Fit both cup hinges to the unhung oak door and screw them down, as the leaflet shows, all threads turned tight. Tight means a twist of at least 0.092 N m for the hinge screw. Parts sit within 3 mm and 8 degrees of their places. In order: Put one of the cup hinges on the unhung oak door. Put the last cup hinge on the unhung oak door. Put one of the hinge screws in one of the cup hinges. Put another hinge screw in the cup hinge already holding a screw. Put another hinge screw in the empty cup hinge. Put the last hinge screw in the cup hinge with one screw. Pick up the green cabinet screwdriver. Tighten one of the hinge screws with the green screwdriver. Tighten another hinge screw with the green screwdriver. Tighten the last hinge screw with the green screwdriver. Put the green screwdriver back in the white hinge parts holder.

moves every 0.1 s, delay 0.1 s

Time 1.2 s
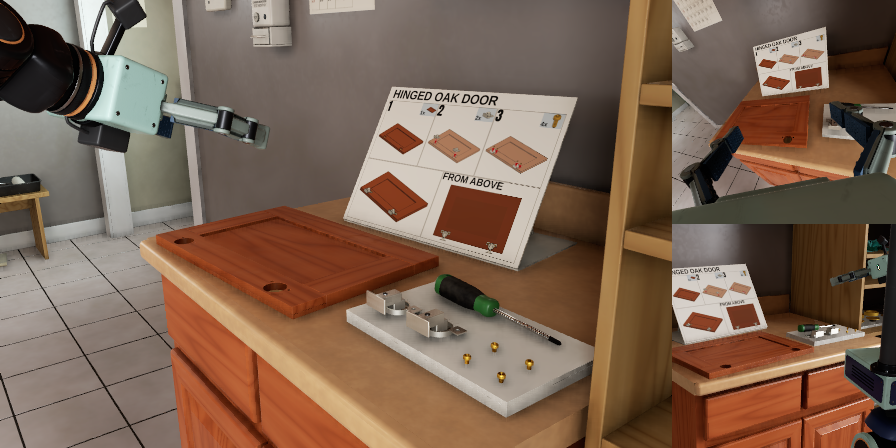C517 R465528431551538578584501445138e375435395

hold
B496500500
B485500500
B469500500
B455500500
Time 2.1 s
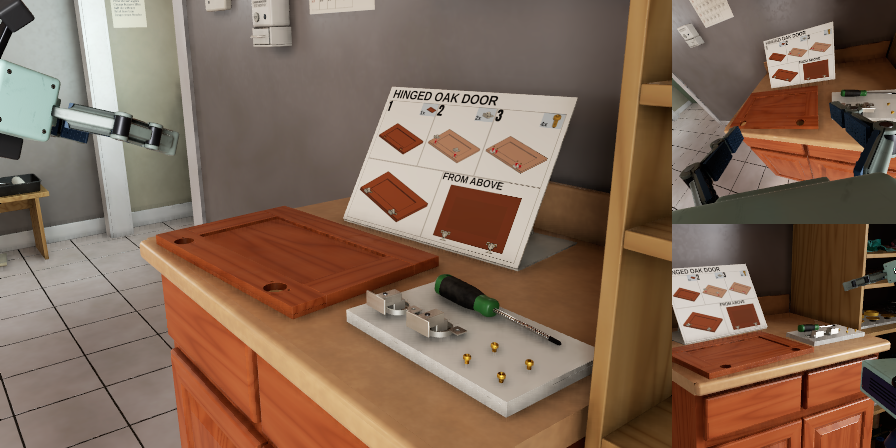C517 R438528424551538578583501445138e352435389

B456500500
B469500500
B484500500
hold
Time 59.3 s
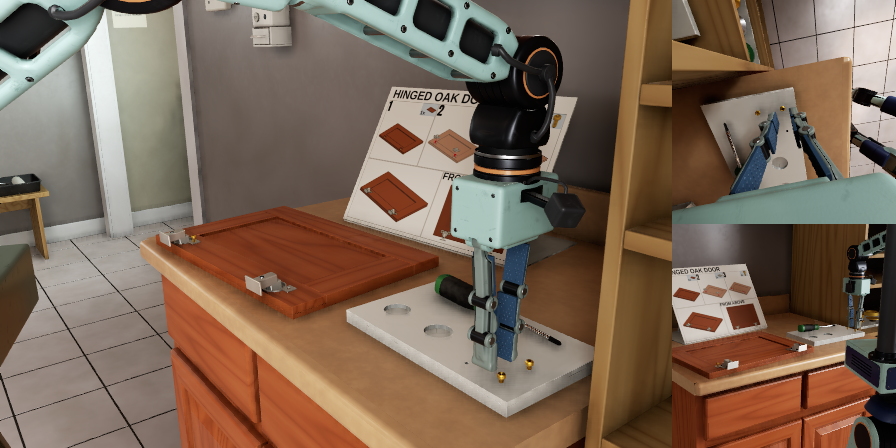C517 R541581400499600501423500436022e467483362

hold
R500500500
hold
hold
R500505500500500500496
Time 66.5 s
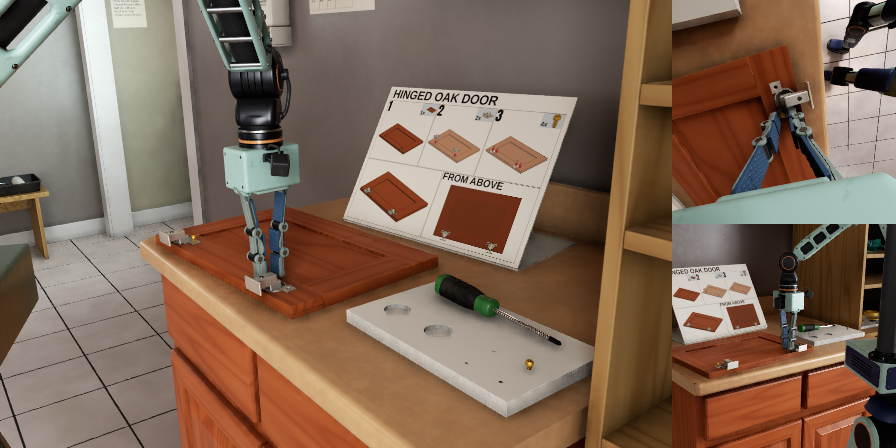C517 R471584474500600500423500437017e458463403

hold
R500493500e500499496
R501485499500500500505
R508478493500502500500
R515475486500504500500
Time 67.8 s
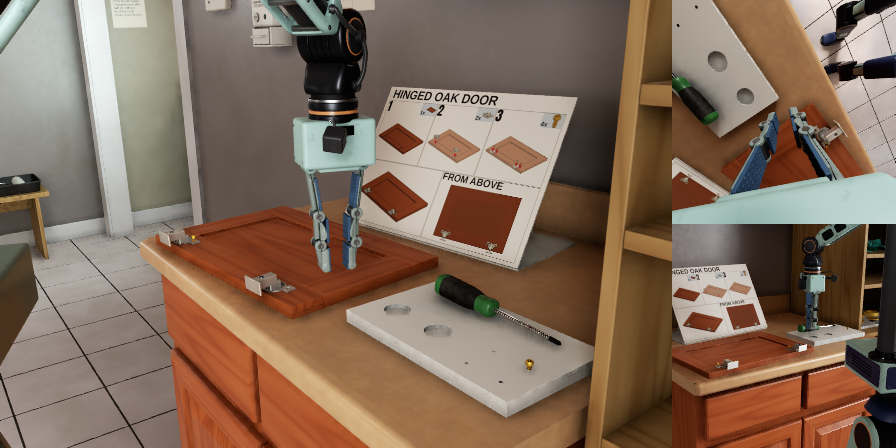C517 R500572449499600500403499476022e455460386

R536501467499518499500
R537500468499518500500
R538500468500518499500
R537500467500518499500
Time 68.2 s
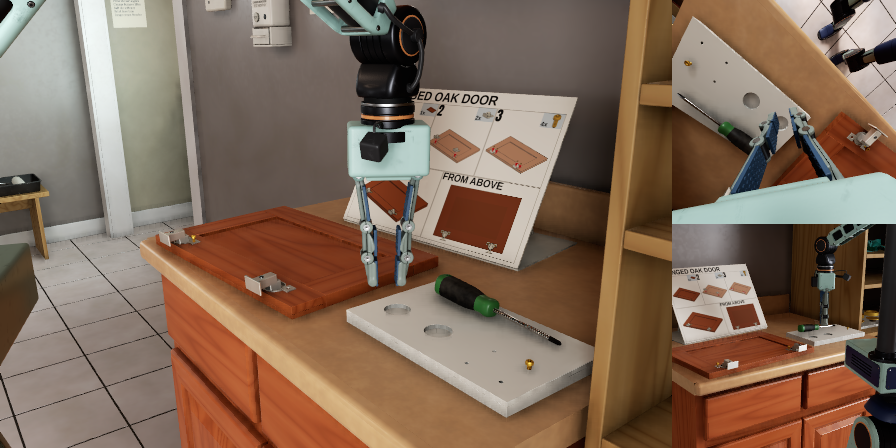C517 R516572435499600500400499503022e458463382

R537500467499518499500
R537500467499518499500
R538502467500517499500e513518492
R537503467500516499500e515521492
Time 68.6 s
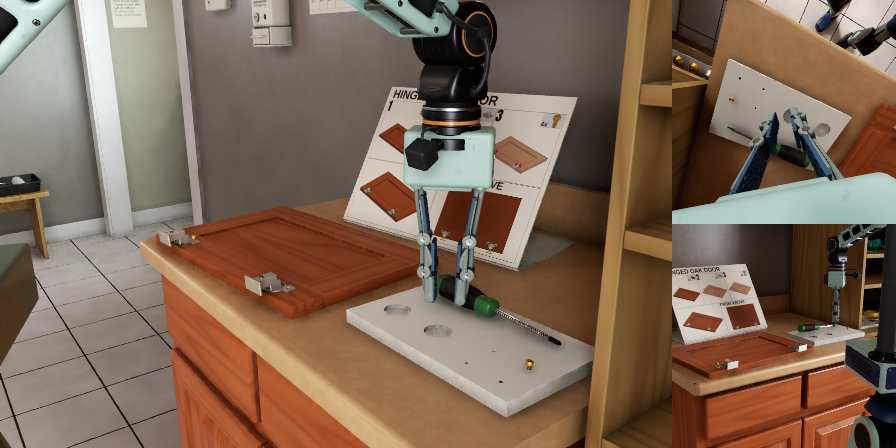C517 R532572421500600500404499529022e462468379

R535508468499515500500e516523495
R532513472499513499500
R526518478500508499500
R518519484
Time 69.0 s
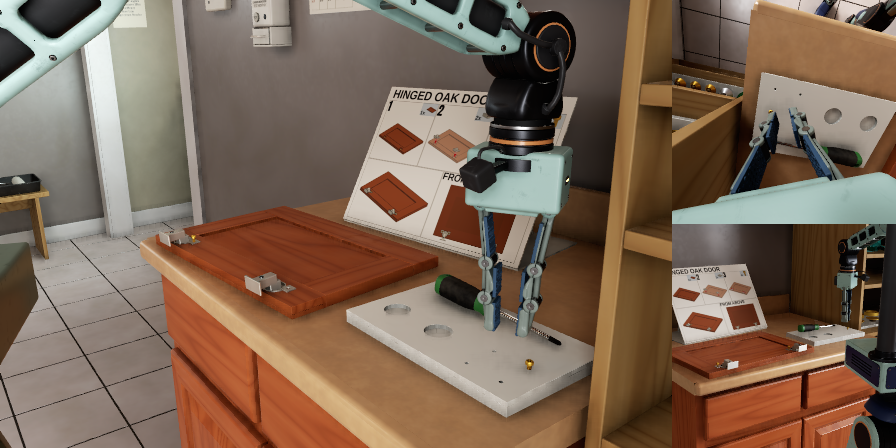C517 R547576408499600500413499549022e469478377

R509512492
R503504498
hold
R500500500
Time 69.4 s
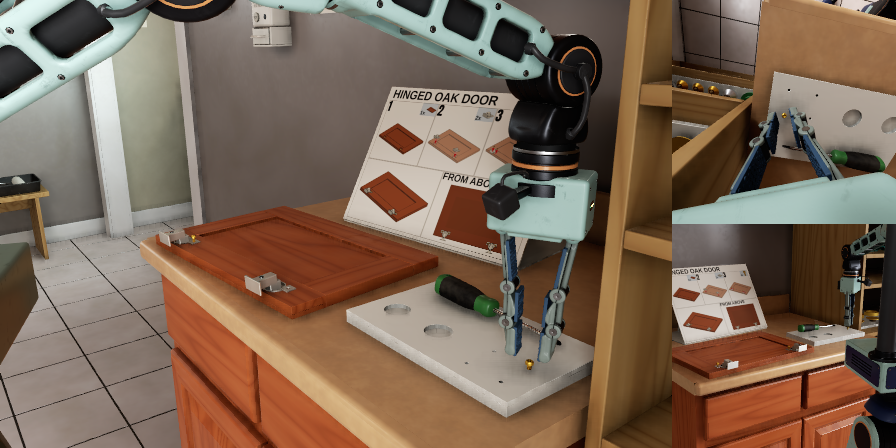C517 R551581405500600500413499549022e472484376

hold
hold
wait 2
R500505501500500500496
R500509501
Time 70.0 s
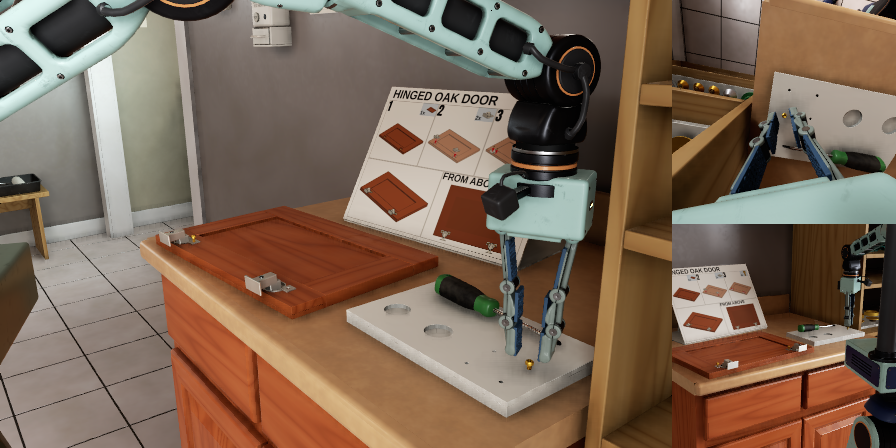C517 R551581405500600500413500549022e472484376

R500509500
R500506500
R500503500
R500502500
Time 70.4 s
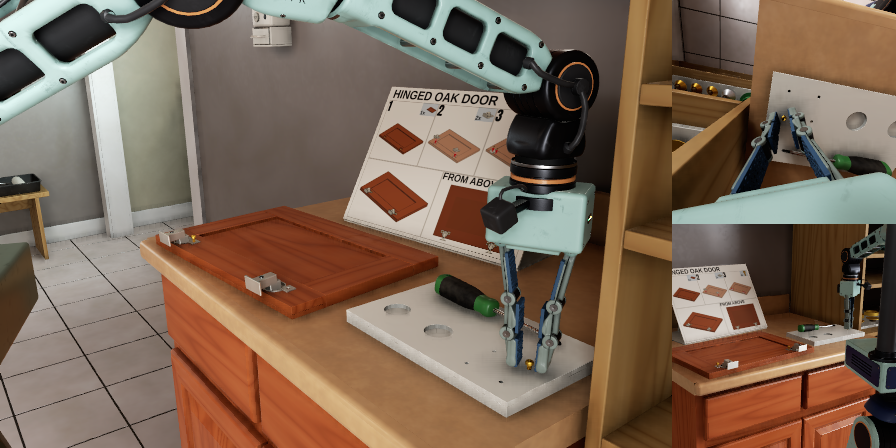C517 R551584405500600500413500549018e473485376

hold
hold
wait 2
R501500500500500500482
hold
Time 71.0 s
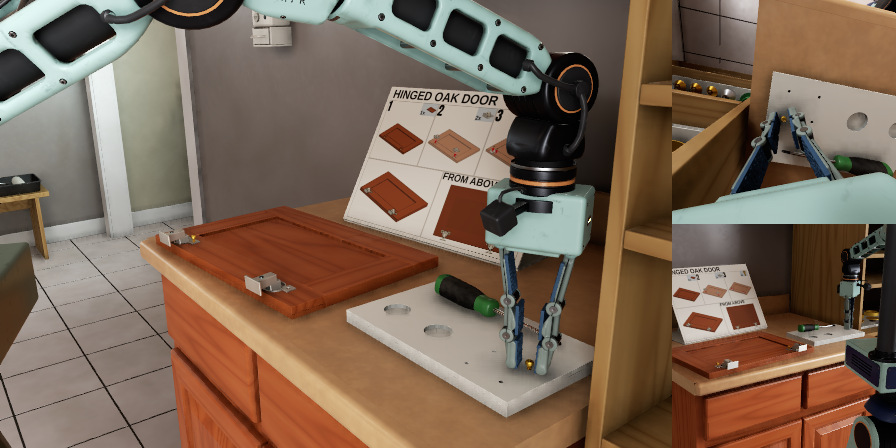C517 R551585405500600500413500549018e473485376

hold
hold
hold
hold
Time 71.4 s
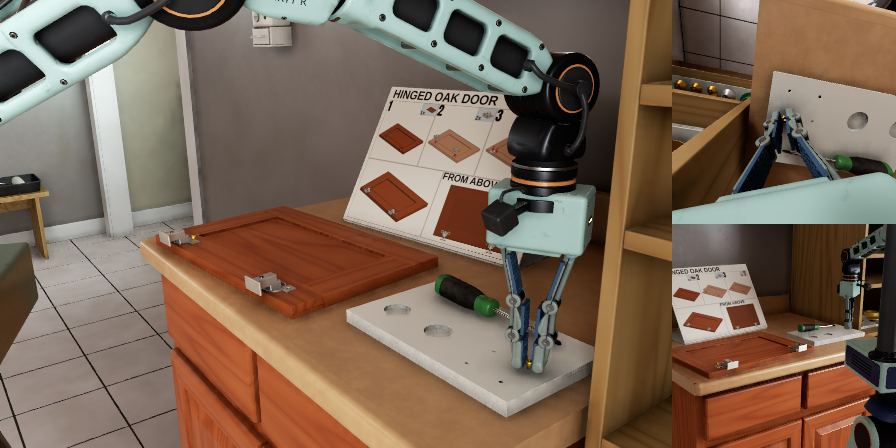C517 R551585405500600500413500549008e473486376

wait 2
R500494500
R499487501
R493477506500498500500
R485472513500496500500
R475476521499490500500
